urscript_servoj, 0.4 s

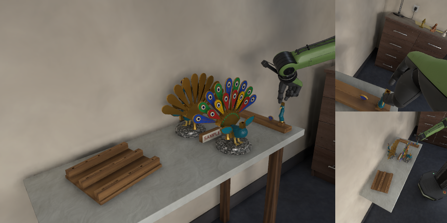R joints -23 37 98 -98 150, 217 -493 924, 15 -23 -96, -73 -68 5, 11, tips 15 28 125, 15 65 125, 7 44 75, -10 40 66. Torso joints 927. Base. Camera 482 633 1317, 19 -91 -37, -98 -18 -6
servoj([-0.4066, 0.6374, 1.7105, -1.7156, 2.6135])
rq_move(225)
set_thumb([0.015, 0.028, 0.125])
set_index([0.015, 0.065, 0.125])
set_middle([0.007, 0.044, 0.075])
set_ring([-0.010, 0.040, 0.066])
set_torso([0.927])
set_base([0.000, 0.000, 0.0000])

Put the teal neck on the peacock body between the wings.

servoj([-0.3826, 0.6119, 1.6404, -1.6679, 2.6036])
rq_move(226)
set_thumb([0.015, 0.028, 0.124])
set_index([0.015, 0.066, 0.125])
set_ring([-0.010, 0.040, 0.067])
set_base([0.000, 0.000, -0.0001])
